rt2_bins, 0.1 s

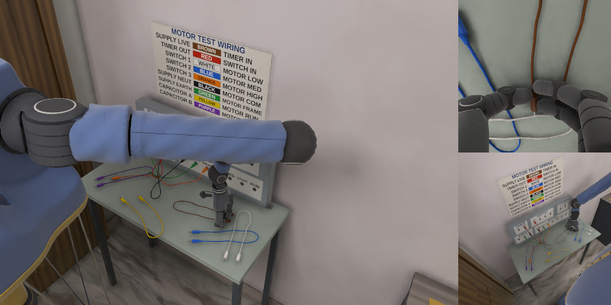R 566 -443 5, 6 -8 -99, 99 16 5, 3, tips 0 -15 158, 15 7 160, -15 14 159. Camera -417 -861 1178, 73 30 -61, 40 -91 3

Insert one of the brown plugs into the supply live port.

0 128 128 130 128 128 128 255 128 129 128 128 127 128 128 128 128
